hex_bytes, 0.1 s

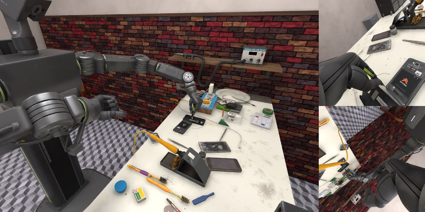R -102 242 406, 89 24 40, -46 29 84, 16, tips 14 20 91, 14 59 92, 5 37 62, -8 34 56, -18 33 50. L 198 475 796, -10 98 -14, -61 6 79, 0, tips 17 -29 104, 14 -46 106, 5 -38 53, -8 -34 48, -17 -32 45. Camera 558, 0 48 88, 100 0 0

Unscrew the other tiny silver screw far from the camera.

800800800800800800CF38008008008008008008008008008008008008008008008037FF8127FD7F881FFFF800800800800800800800800800800800800800800800
